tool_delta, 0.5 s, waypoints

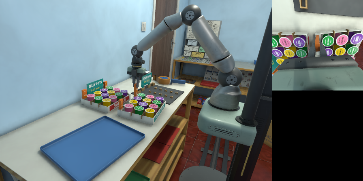R 13 379 1101, 0 100 0, 92 0 -40, 14. Base. Camera 1262, 1 35 94, 100 -4 0

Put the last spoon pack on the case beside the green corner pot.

R500500514500500500486 B500500500
